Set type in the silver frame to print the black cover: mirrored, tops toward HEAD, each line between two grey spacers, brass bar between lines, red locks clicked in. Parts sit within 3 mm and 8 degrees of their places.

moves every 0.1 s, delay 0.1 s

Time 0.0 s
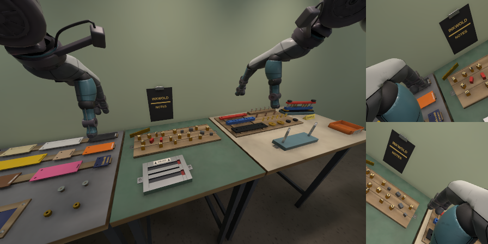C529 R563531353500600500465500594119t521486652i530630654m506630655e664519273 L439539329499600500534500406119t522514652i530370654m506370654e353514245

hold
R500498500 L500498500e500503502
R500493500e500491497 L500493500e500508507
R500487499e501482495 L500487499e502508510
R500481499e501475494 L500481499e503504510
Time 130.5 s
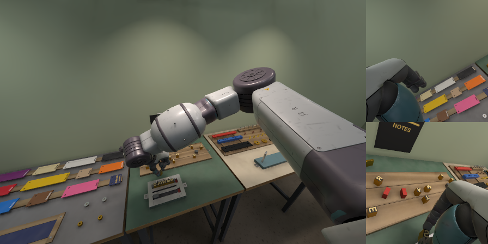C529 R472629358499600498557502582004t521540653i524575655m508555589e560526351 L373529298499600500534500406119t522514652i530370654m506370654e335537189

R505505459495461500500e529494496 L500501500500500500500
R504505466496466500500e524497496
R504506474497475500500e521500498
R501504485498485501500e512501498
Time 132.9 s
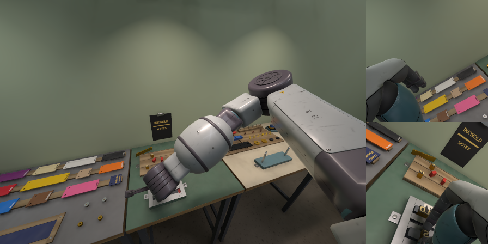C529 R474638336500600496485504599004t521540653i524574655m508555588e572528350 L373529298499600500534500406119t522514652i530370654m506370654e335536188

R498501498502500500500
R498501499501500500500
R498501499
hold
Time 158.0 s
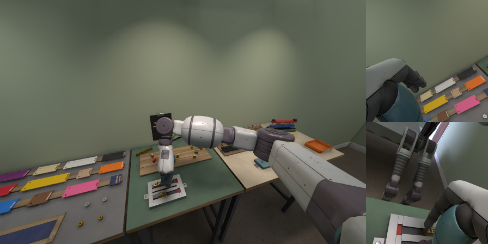C529 R486629347501600497482497402013t522535653i523581655m509555592e590577343 L373529298499600500534500406119t522514652i530370654m506370654e335537188

R530500545500540501500e549494481
R530500545500540501500e547495479
R530501544500541501500e544494478
R530500545501541501500e541492478
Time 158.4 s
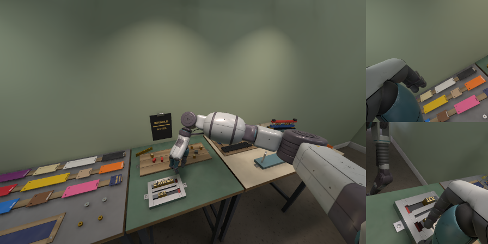C529 R498629365499600496432497427013t522535653i523581655m509555592e609575335 L373529298499600500534500406119t522514652i530370654m506370654e335537188

R530501545501541501500e538491478
R529503544501540501500e534492479
R527503541502537501500e529491481
R524505537502533501500e523494484
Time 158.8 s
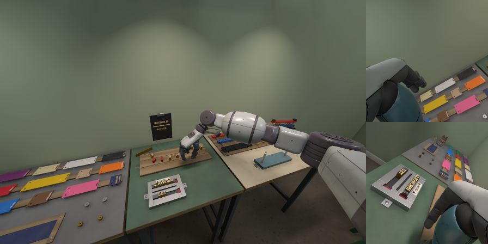C529 R509630382497600497405496470013t522535653i523581655m509555592e624571327 L373529298499600500534500406119t522514652i530370654m506370654e335537188

R518505529502526501500e517495488
R513506519501518501500
R507504510501510501500
R502503504501504500500
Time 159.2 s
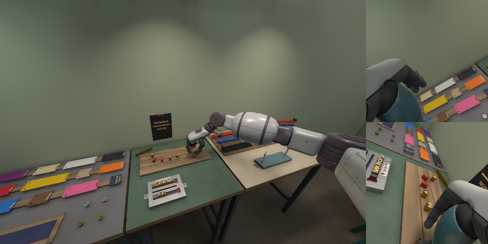C529 R519631397495600499401495515013t522535653i523581655m509555592e631569322 L373529298499600500534500406119t522514652i530370654m506370654e335537188

hold
hold
hold
R500503500
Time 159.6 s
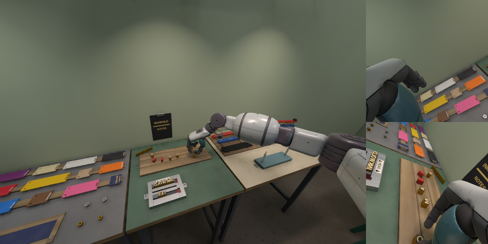C529 R520632398495600500402495519013t522535653i523581655m509555592e631569321 L373529298499600500534500406119t522514652i530370654m506370654e335537188

R500506500501501500500
R500510500
R500512500
R500512500
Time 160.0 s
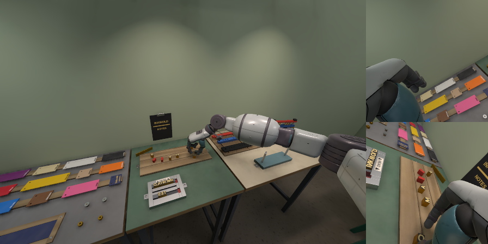C529 R520634398495600501402495520013t522535653i523581655m509555592e631570321 L373529298499600500534500406119t522514652i530370654m506370654e335537188

R499510500
R500507500
R500505500
hold
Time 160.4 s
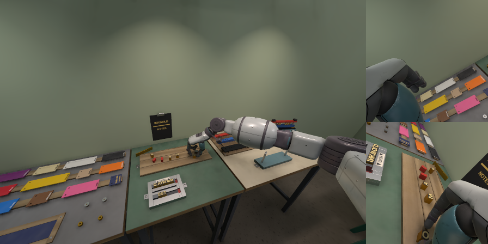C529 R520639398495600501402495520013t522535653i523581655m509555592e631571321 L373529298499600500534500406119t522514652i530370654m506370654e335537188

R500501500
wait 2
Rt500503500i501497500
Rt500505500i501495500
hold
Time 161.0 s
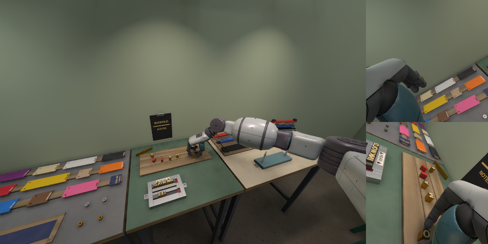C529 R520639398495600501402495520013t522535653i523581655m509555592e631572321 L373529298499600500534500406119t522514652i530370654m506370654e335537188

Rt499504500i500495500
Rt499504500i500495500
Rt500504500i500495500
Rt500502499i500498499
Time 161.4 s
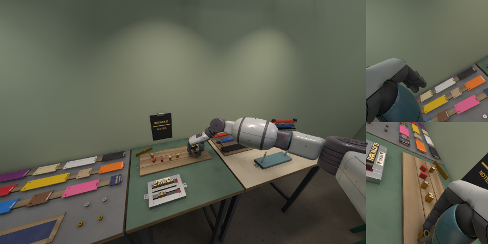C529 R520639398495600501402495520004t521540653i524575655m509555592e631572321 L373529298499600500534500406119t522514652i530370654m506370654e335537188

Rt501503499i501497499m500500497
R500498500m500499496
R500493500t501505499i501495499
R499486500m500500496
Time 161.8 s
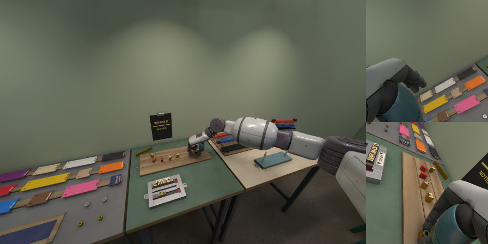C529 R520639398495600501402495520003t521540653i524575655m509554589e631572321 L373529298499600500534500406119t522514652i530370654m506370654e335537188

R499480498500501500500
R496479493500504500500e505488499
R492483487500508499500
R487489478499513498500
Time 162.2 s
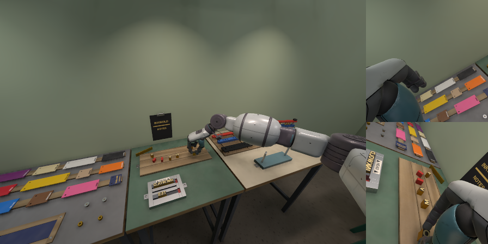C529 R518631396495600501403495523003t521541653i524574655m509554586e632569320 L373529298499600500534500406119t522514652i530370654m506370654e335537188

R481495468499518498500
R477499461500521498500e504503495
R476500459500523498500e500511497
R475500458499524498500
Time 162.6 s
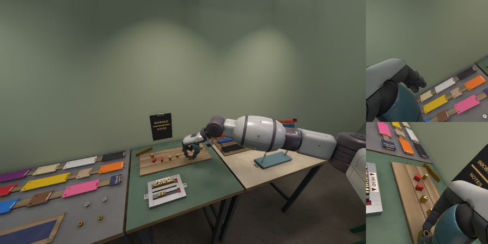C529 R510629382499600501412499548003t521541653i524574655m509554586e635567319 L373529298499600500534500406119t522514652i530370654m506370654e335537189

R474500458498525498500
R473498458499525498500
R473499458499526497500
R474500458498526497500
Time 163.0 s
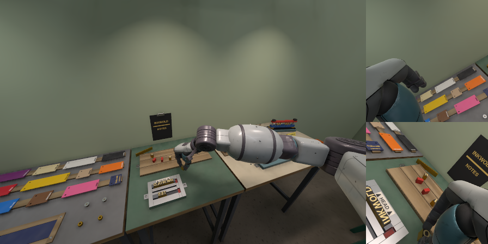C529 R500629364502600499435502576003t521541653i524574655m509554586e630572321 L373529298499600500534500406119t522514652i530370654m506370654e335537188

R474501457498525498500e458521522
R475503458498524498500e454521522
R477504462497522498500e451516523
R480506468497519498500e455514520
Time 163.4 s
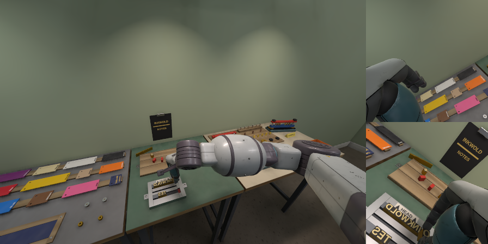C529 R489630347502600495466506594003t522541653i524574655m509554586e615581329 L373529298499600500534500406119t522514652i530370654m506370654e335537189

R486506477498514498500e464512513
R491505485499508498500
R496504493
R499502498499501499500
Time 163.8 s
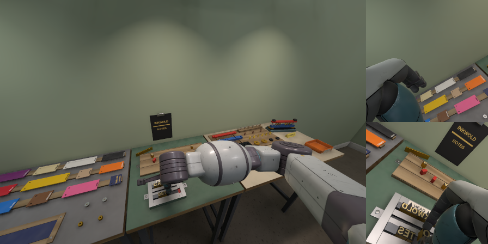C529 R483632338503600492483508598003t522541653i524574655m509554586e601587335 L373529298499600500534500406119t522514652i530370654m506370654e335537188

R500501500
hold
hold
hold
R500504500499501500500
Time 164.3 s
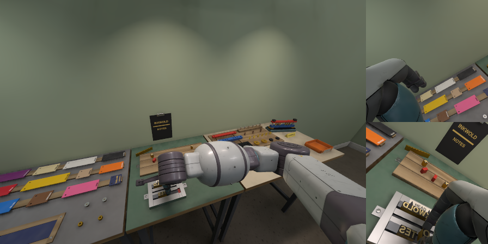C529 R483632338503600491483509598003t522541653i524574655m509554586e600587335 L373529298499600500534500406119t522514652i530370654m506370654e335537188

R500509500499502500500
R500510500
R500508501
R500505501
